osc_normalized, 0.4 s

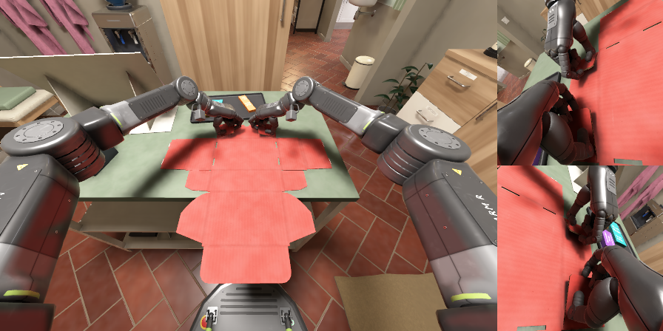R 677 -49 11, 5 11 -99, 37 92 12, 13, tips 17 29 105, 17 69 107, 6 44 70, -10 41 62, -21 39 56. L 676 75 13, 5 -11 -99, -40 91 -12, 17, tips 17 -25 105, 17 -71 109, 6 -43 74, -10 -40 66, -21 -39 59. Base. Head 0 41. Camera 170 0 441, 62 0 -79, 1 -100 0

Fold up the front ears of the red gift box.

[0.011, 0.012, 0.198, 0.003, 0.003, 0.043, 0.65, -0.001, -0.041, 0.009, -0.002, 0.027, 0.006, 0.000, -0.006, 0.010, 0.000, -0.001, 0.009, -0.003, 0.000, 0.009, 0.008, -0.013, 0.200, -0.001, 0.004, -0.044, 0.59, -0.004, 0.020, -0.004, -0.002, -0.025, -0.004, 0.000, 0.000, 0.000, 0.000, 0.000, 0.000, 0.000, 0.000, 0.000, 0.000, 0.000, 0.000, 0.000, 0.000]
